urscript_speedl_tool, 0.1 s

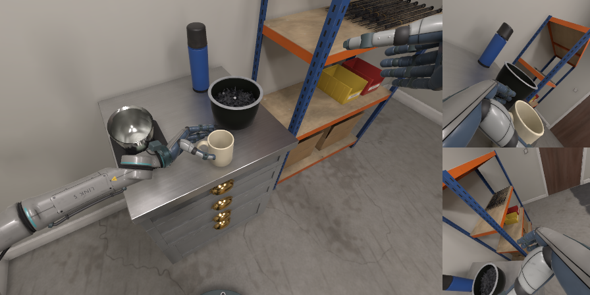R 234 156 321, -52 48 71, 85 36 39, 93, tips 15 -10 122, 21 103 119, 4 105 123, -13 105 119, -28 101 98. L -31 486 425, 98 21 4, 4 0 -100, 93, tips 15 10 122, 21 -104 119, 4 -105 123, -13 -105 120, -28 -102 98. Camera 573, 0 77 64, 100 0 0

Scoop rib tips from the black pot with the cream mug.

speedl(in_tool([0.000, 0.000, 0.000, 0.00, 0.00, 0.00]), a=5) # right
rq_move(0) # right
set_thumb([0.000, 0.000, 0.000]) # right
set_index([0.000, 0.000, 0.000]) # right
set_middle([0.000, 0.000, 0.000]) # right
set_ring([0.000, 0.000, 0.000]) # right
set_little([0.000, 0.000, 0.000]) # right
speedl(in_tool([-0.053, 0.004, 0.060, 0.00, 0.00, 0.00]), a=5) # left
rq_move(0) # left
set_thumb([0.000, 0.000, 0.000]) # left
set_index([0.000, 0.000, 0.000]) # left
set_middle([0.000, 0.000, 0.000]) # left
set_ring([0.000, 0.000, 0.000]) # left
set_little([0.000, 0.000, 0.000]) # left
